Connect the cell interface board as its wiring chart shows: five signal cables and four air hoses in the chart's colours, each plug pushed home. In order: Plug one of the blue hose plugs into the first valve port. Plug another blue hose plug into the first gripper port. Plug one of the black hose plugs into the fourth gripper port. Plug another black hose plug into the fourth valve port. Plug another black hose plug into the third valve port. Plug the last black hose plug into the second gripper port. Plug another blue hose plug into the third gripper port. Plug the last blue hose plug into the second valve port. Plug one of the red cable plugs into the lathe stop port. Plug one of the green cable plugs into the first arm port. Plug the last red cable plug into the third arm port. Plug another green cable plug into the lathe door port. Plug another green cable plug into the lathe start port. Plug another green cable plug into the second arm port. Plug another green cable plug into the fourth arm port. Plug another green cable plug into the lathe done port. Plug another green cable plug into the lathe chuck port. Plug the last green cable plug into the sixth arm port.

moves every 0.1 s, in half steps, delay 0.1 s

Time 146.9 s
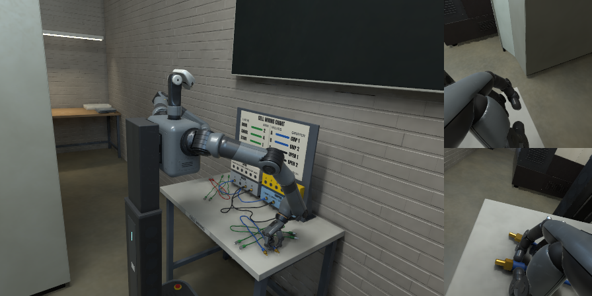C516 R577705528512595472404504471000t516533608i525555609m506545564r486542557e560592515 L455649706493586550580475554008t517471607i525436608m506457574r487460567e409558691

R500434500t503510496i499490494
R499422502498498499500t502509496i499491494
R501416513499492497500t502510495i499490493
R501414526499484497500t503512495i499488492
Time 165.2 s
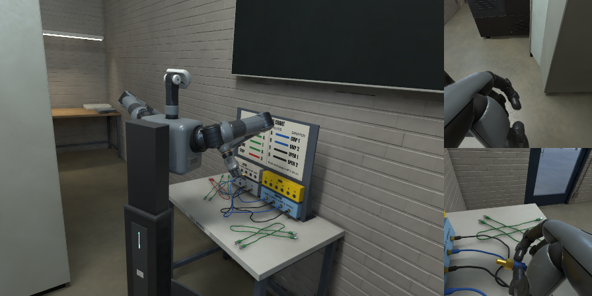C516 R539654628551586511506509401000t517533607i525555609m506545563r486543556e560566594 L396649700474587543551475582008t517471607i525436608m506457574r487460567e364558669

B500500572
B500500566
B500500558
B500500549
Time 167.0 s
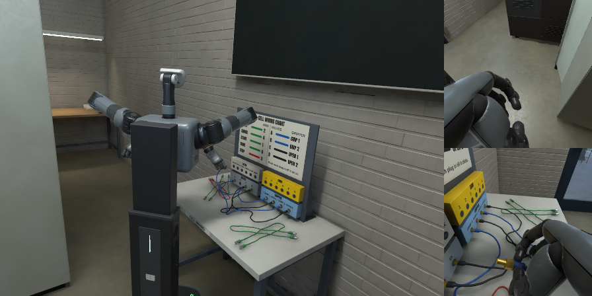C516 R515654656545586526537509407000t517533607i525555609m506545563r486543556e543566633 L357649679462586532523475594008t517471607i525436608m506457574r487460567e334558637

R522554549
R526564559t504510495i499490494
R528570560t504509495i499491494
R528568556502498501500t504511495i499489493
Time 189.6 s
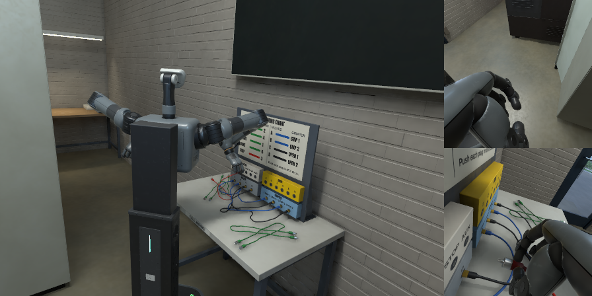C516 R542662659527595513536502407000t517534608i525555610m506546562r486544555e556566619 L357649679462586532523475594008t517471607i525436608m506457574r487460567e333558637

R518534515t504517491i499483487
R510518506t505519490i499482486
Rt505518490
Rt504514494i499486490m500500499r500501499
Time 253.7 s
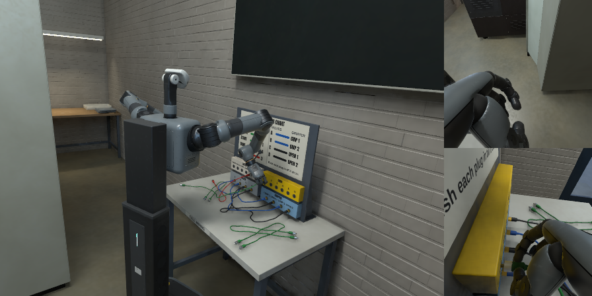C516 R577669641537589526531514406000t515533608i525555609m506545563r486543556e558563592 L402649706476586544556475579008t517471607i525436608m506457574r487460567e364558676

R514494514
R515494517
R517494517
R517494517t506520488i499482486
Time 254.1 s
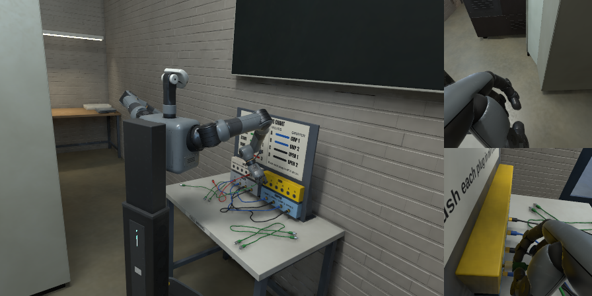C516 R577668641537589526531514406000t515533608i525555609m506545563r486543556e558563593 L401649705476586544556475579008t517471607i525436608m506457574r487460567e364558676

R516496519
R514496518 L503502503
hold
hold
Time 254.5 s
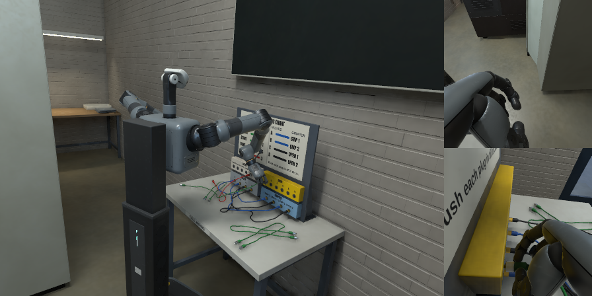C516 R577668641537589526531514406000t513534608i525555609m506545563r486543556e558563594 L401649705476586544556475579008t517471607i525436608m506457574r487460567e364558676

R514498518
R517500517
R516500519
hold
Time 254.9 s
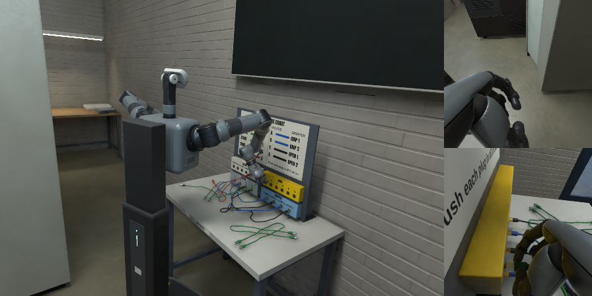C516 R578668641537589526531514406000t512535608i525556609m506545563r486543556e558564594 L401649705476586544556475579008t517471607i525436608m506457574r487460567e364558676

R513500522
hold
R514498520
R515496517
R518498515
R518500513
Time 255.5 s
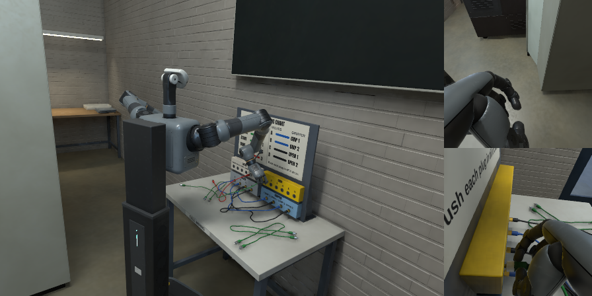C516 R578668641537589526531514406000t512535607i525556609m506545563r486543556e558564594 L401649705476586544556475579008t517471607i525436608m506457574r487460567e364558676

R518504515
R515506517
R514502518
R511498515
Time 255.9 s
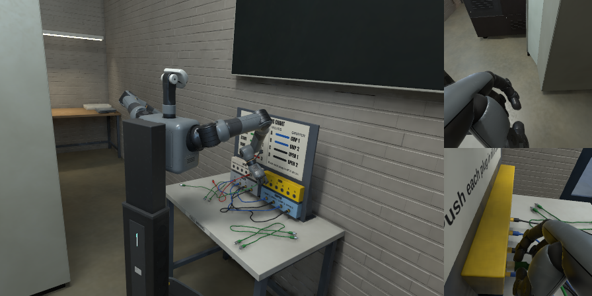C516 R578669642538589526531515406000t512535607i525556609m506545563r486543556e558564594 L401649705476586544556475579008t517471607i525436608m506457574r487460567e364558676

hold
hold
R507498509
R502498505
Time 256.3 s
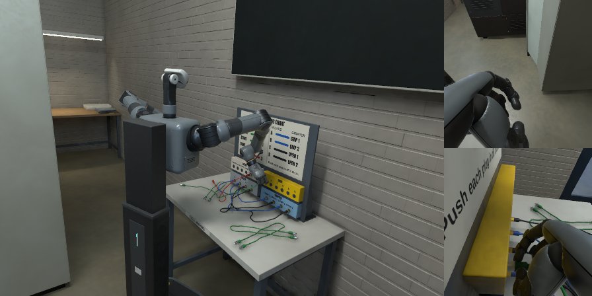C516 R578669642538589526531514406000t512535607i525556609m506545563r486543556e558564594 L401649705476586544556475579008t517471607i525436608m506457574r487460567e364558676

R499498502
R496498499 L501500503
hold
hold
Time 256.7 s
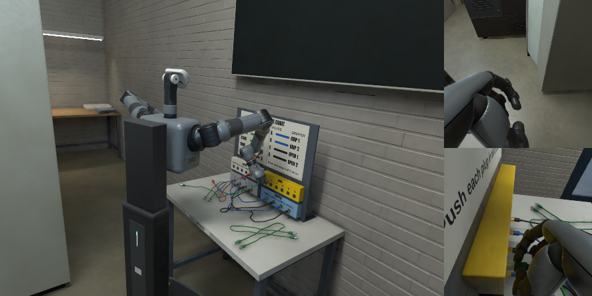C516 R578669642538589527531515406000t513535608i525556609m506545563r486543556e558563593 L401649706476586544556475579008t517471607i525436608m506457574r487460567e364558676

hold
Rt504510495i499489494
Rt500500499i500499500
Rt500499500i500501500
Rt500498500i500502499
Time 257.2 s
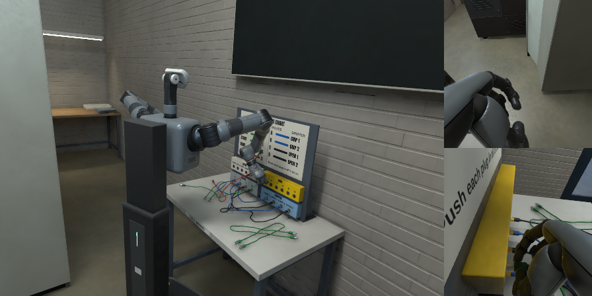C516 R578669642538589527531515406000t513535608i525556610m506545563r486543556e558563593 L401649706476586544556475579008t517471607i525436608m506457574r487460567e364558676

R498500499t500497500i500503499
Rt500497500i500503500
Rt502495500i501506500m500499504r500498504
Rt503497500m500500506r500497506
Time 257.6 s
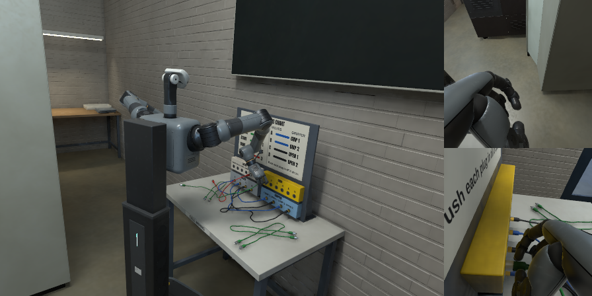C516 R578669642538589527532515406004t512532607i525559609m506545563r486543556e558563593 L401649706476587544556475579008t517471607i525436608m506457574r487460567e364558676

Rt503498500m500500506r500498507
Rt502500500m500500506r500499506
Rt502500500m500500505
Rm500500504r500500502
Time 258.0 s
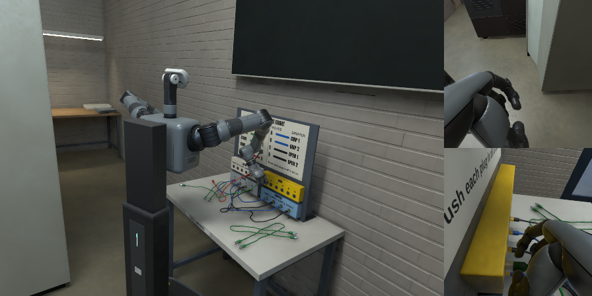C516 R578669642538589527531515406009t516529608i525564609m506544570r487540564e558563593 L401649706476587544556475579008t517471607i525436608m506457574r487460567e364558676

R500498500r500500501
R500496500
R497488497m500500501
R494478493
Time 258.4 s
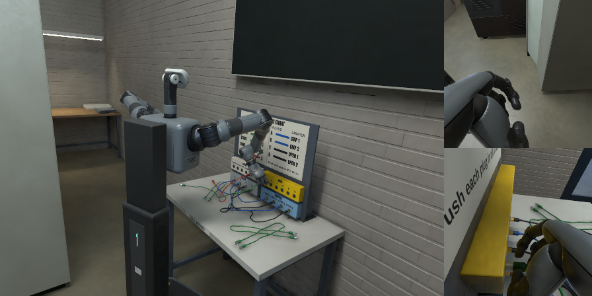C516 R578668642538589527531515406009t517529607i525564609m506544574r487540566e558563593 L401649706476587544556475579008t517471607i525436608m506457574r487460567e364558676

R483464487
R470454478
R455448466e509472461
R441448454e511476455
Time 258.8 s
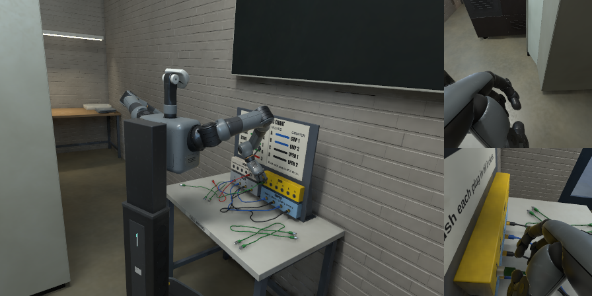C516 R574661639537589527532515406009t517529607i525564609m506544575r487540566e558558589 L402649706476587544556475579008t517471607i525436608m506457574r487460567e364558676

R437456452e506476462
R445466460e499476476
R463478473
R483490489
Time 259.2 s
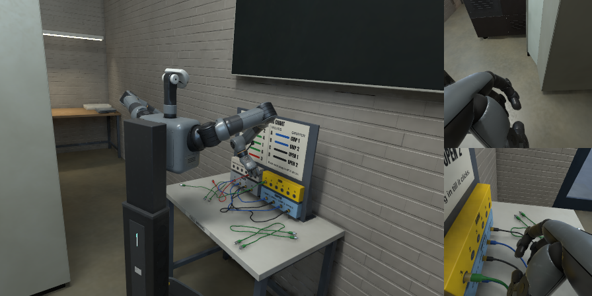C516 R561652629538589527532516406009t517529607i525564609m506544575r487540566e559552581 L401649706476586544556475579008t517471607i525436608m506457574r487460567e364558676

R496498499
hold
hold
hold
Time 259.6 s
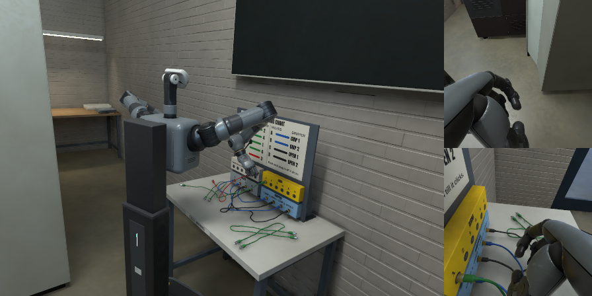C516 R559650628538589527531515406009t517529607i525564609m506544575r487540566e559551580 L401649706476587544556475579008t517471607i525436608m506457574r487460567e364558676

hold
R497500501
hold
hold
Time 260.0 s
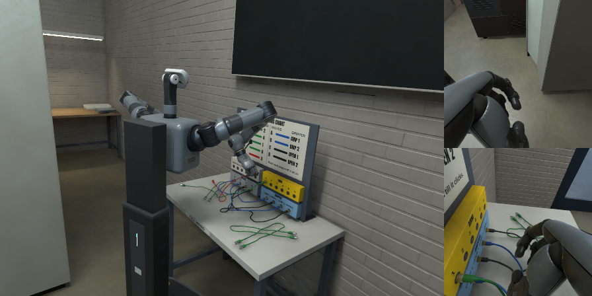C516 R559650628538589527531515406009t517529607i525564609m506544575r487540566e559551580 L401649706476586544556475579008t517471607i525436608m506457574r487460567e364558676

hold
R477502515498488499500t500497500i500503500
R450502534497476501500
R428502554496464500500
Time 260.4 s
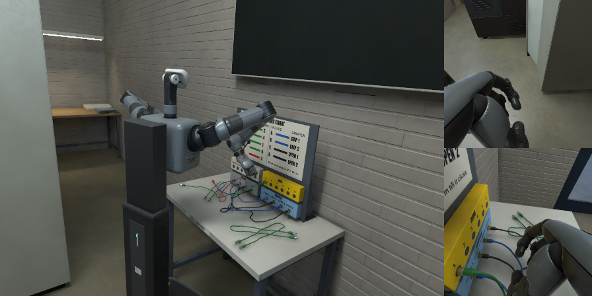C516 R556651631536589528537514408011t517527607i526565609m506544575r487540566e559551582 L402649706476586544556475579008t517471607i525436608m506457574r487460567e364558676

R415502566496456500500
R410504568495452502500
R411506569495452502500e454500570
R416508573495452502500
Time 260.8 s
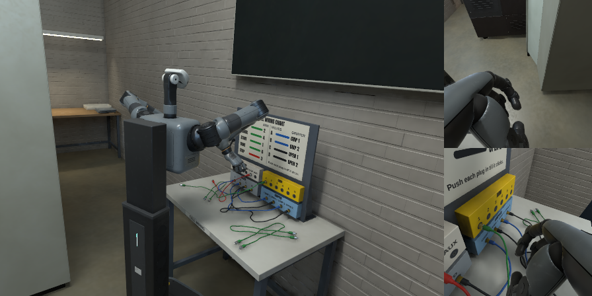C516 R537651645525591534565511425013t517526607i526567609m506544575r487540566e552552596 L401650706476587544556475579008t517471607i525436608m506457574r487460567e364558676

R420512579496450500500
R429518584496450500500
R435524591496452500500
R443530594496452500500
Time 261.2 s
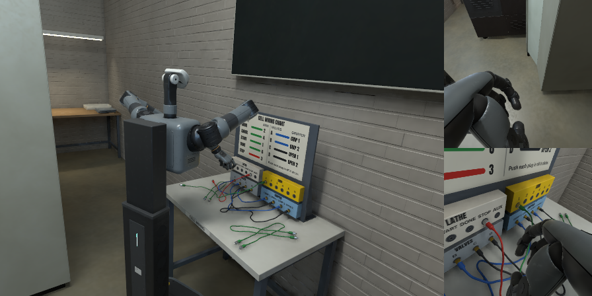C516 R520655663511592537588508453013t517526607i526567609m506544575r487540566e541554611 L401649706476586544556475579008t517471607i525436608m506457574r487460567e364558676

R450534596496452499500
R459536600496454499500
R465540602498456499500
R469542604498456499500
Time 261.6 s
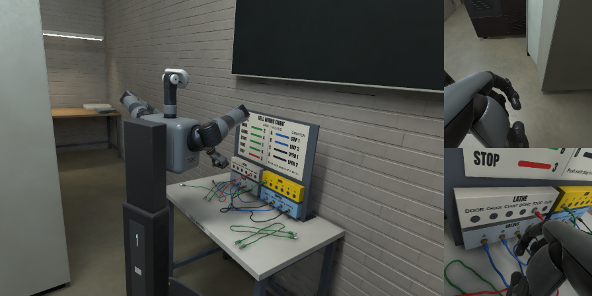C516 R509662685500594534599506485013t517526607i526567609m506544575r487540566e531562621 L401649706476586544556475579008t517471607i525436608m506457574r487460567e364558676

R469544602498456499500
R472550594499458497500
R479558582499464497500
R487570555500476500500
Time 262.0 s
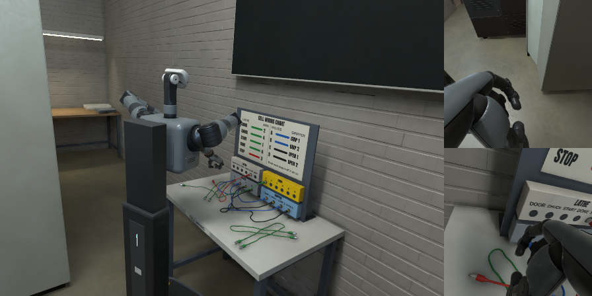C516 R502673706491595530599504517013t517526607i526567609m506544575r487540566e522574627 L401649706476586544556475579008t517471607i525436608m506457574r487460567e364558676

R496578528502488501500
R501572509
R504556500
R505532498
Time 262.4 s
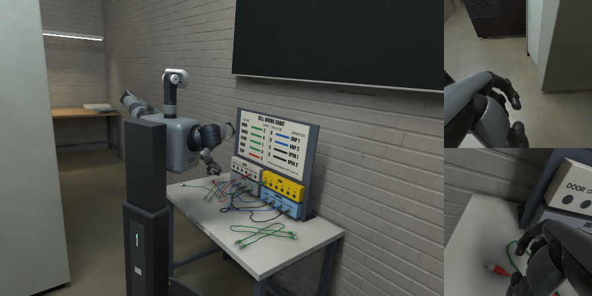C516 R500689712488595528597504525013t517526607i526567609m506544575r487540566e515589629 L401649706476587544556475579008t517471607i525436608m506457574r487460567e364558675

hold
hold
hold
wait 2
R502500501
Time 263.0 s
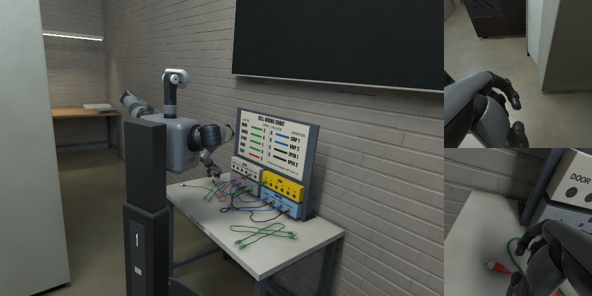C516 R501691711489595529597504525013t517526607i526567609m506544575r487540566e514592629 L401649706476587544556475579008t517471607i525436608m506457574r487460567e364558676

hold
R502500501
hold
hold
R498522516
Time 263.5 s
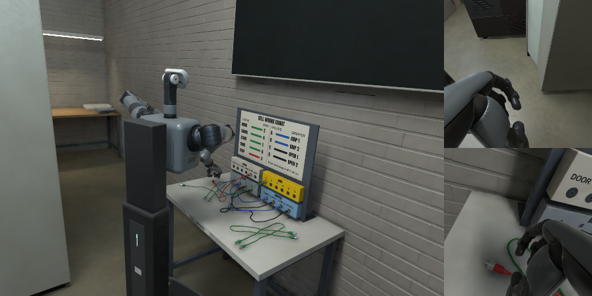C516 R501691712489595529597504525013t517526607i526567609m506544575r487540566e514592629 L401649706476587544556475579008t517471607i525436608m506457574r487460567e364558676

R498542533500498500500
R495548530
R497542520e458562486
R499538508e470552484
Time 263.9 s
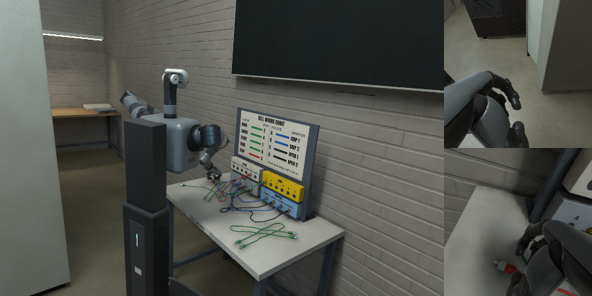C516 R501699717488595528597504526013t517526607i526567609m506544575r487540566e506602628 L401649706476587544556475579008t517471607i525436608m506457574r487460567e364558676

R503532499e477538487
R501518498
hold
hold
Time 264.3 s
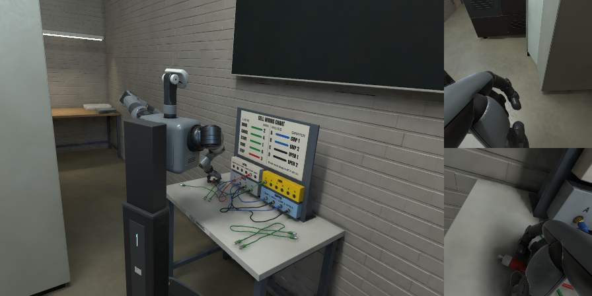C516 R501705718488595528597504526013t517526607i526567609m506544575r487540566e501610626 L401649706476586544556475579008t517471607i525436608m506457574r487460567e364558676

hold
R500500500
hold
Rt500505500i499495500
hold
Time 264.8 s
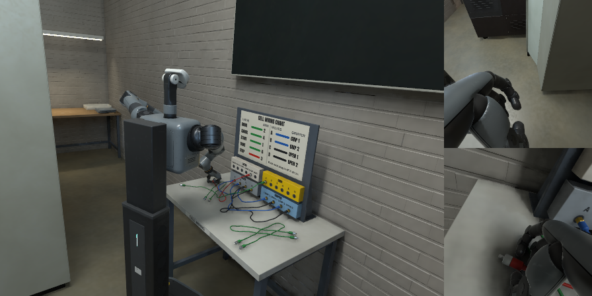C516 R501705718488595529597504526013t517526607i526567609m506544575r487540566e501610626 L401649706476587544556475579008t517471607i525436608m506457574r487460567e364558676

Ri499495500
Ri499495500
Rt500501500i499495500
Rt500501500i499495500
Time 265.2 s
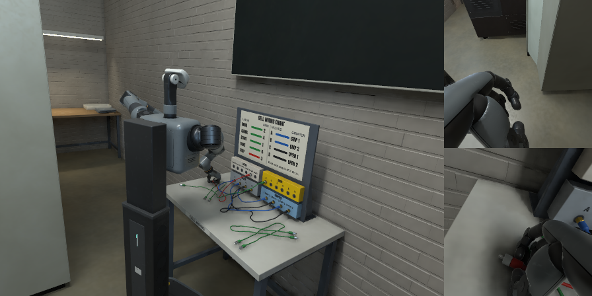C516 R501705718488595529597504526004t517531608i525560609m506544575r487540566e501610626 L401649706476587544556475579008t517471607i525436608m506457574r487460567e364558676

Rt500502500i499495500
Rt501502499i500497498m500500499
Rt502510495i500491494m500500497r500500498
Rt503517491i499485489r500500497
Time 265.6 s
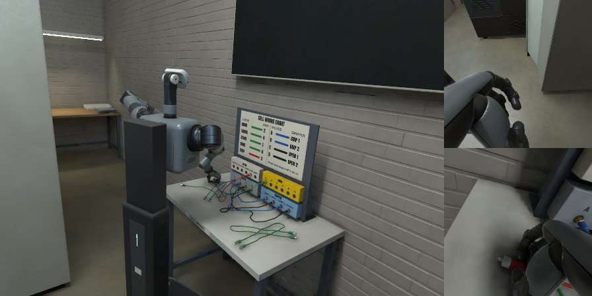C516 R501705718488595529597504526002t517531608i525556609m506544574r487540566e501610626 L401649706476587544556475579008t517471607i525436608m506457574r487460567e364558676

Rt503518491i499484489m500500497r500500497
R498498499t503518492i498482488m500500497r500500497
Rm500500497r500500497
Ri499481487m500500497r500500497
